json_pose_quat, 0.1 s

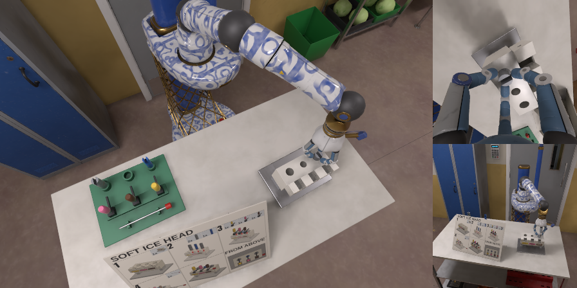R 687 102 141, 14 0 -99, 44 -90 6, 29, tips 0 -23 146, 19 11 146, -19 12 146. Base. Camera 747 -327 886, -34 20 -92, 54 84 -2
{"arm": {"position": [0.687, 0.102, 0.141], "rotation": [0.016, 0.971, 0.227, 0.068], "gripper": 0.029, "thumb": [0.000, -0.023, 0.146], "index": [0.019, 0.011, 0.146], "middle": [-0.019, 0.012, 0.146]}, "base": [0.000, 0.000, 0.000]}

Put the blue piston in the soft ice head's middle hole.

{"arm": {"gripper": 0.038, "thumb": [0.000, -0.026, 0.146], "index": [0.023, 0.013, 0.146], "middle": [-0.023, 0.013, 0.146]}}
